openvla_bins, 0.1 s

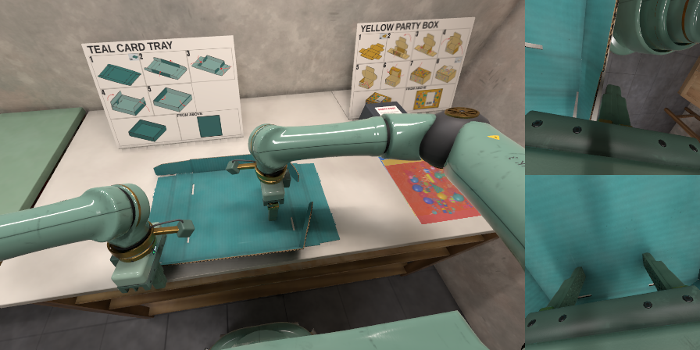R 20 69 570, 1 60 80, -12 -79 60, 89. L -214 222 439, 3 81 59, 11 58 -81, 0. Base. Head -8 53. Camera 1291, 0 -60 -80

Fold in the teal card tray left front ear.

128 129 129 128 128 128 206 122 119 136 128 128 128 0 128 128 128 128 128
